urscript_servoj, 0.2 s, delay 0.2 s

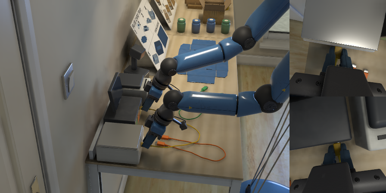R joints -21 32 47 -11 -57 26, 664 -25 51, 42 0 -91, 0 -100 0, 16. L joints 0 17 72 0 -64 1, 625 213 52, 42 0 -91, 1 -100 0, 16. Torso joints 768. Base. Camera 452 1416 1069, 12 -82 -55, -99 -15 0
servoj([-0.3710, 0.5634, 0.8214, -0.1882, -0.9879, 0.4458]) # right
rq_move(212) # right
servoj([-0.0066, 0.2890, 1.2630, -0.0070, -1.1222, 0.0230]) # left
rq_move(211) # left
set_torso([0.768])
set_base([0.000, 0.000, 0.0000])

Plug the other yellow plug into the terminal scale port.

servoj([-0.3668, 0.6012, 0.7455, -0.1905, -0.9467, 0.4486]) # right
rq_move(255) # right
servoj([-0.0062, 0.3103, 1.2228, -0.0071, -1.0964, 0.0229]) # left
rq_move(255) # left
